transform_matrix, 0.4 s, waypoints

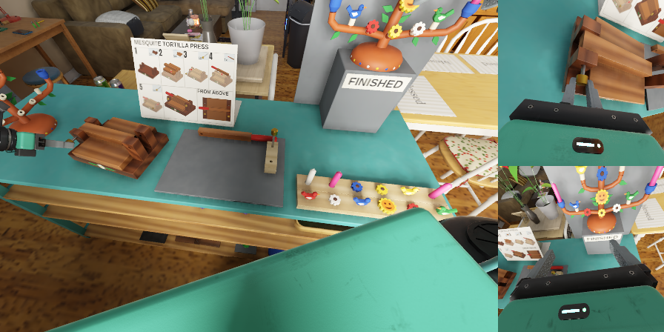R 413 -462 477, 83 -21 -51, -28 -96 -5, 110. L 745 440 75, 38 -56 -74, -55 -78 30, 21. Base. Camera 125 -22 559, 58 -18 -80, -29 -96 0
right matrix: 0.481 -0.278 0.831 0.413 -0.184 -0.959 -0.214 -0.462 0.857 -0.050 -0.513 0.477; gripper: 0.110
left matrix: 0.740 -0.552 0.383 0.745 -0.291 -0.777 -0.558 0.440 0.606 0.302 -0.736 0.075; gripper: 0.021
base: 0.000 0.000 0.000

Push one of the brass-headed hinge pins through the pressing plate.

right matrix: 0.480 -0.278 0.832 0.412 -0.185 -0.959 -0.214 -0.462 0.858 -0.051 -0.512 0.477
left matrix: 0.738 -0.555 0.383 0.762 -0.292 -0.775 -0.561 0.427 0.608 0.302 -0.734 0.075; gripper: 0.000
